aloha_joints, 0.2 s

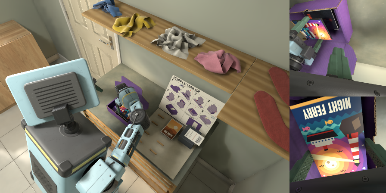R joints 119 -9 -106 65 103 -78 -18, 496 106 933, 0 -1 -100, -100 0 0, 99. L joints 66 76 -31 131 89 -68 24, 439 276 1048, 42 -45 -79, 49 85 -22, 0. Torso joints 440. Base. Camera 27 -500 2015, 47 40 -79, 65 -76 1
[1.150, 1.333, -0.536, 2.284, 1.557, -1.195, 0.413, 0.00, 2.073, -0.157, -1.844, 1.140, 1.790, -1.362, -0.311, 0.90, 0.440, 0.000, 0.000, 0.000]

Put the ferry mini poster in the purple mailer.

[1.149, 1.335, -0.535, 2.284, 1.558, -1.193, 0.411, 0.00, 2.011, -0.178, -1.866, 1.093, 1.749, -1.327, -0.323, 0.83, 0.440, 0.000, 0.000, 0.000]
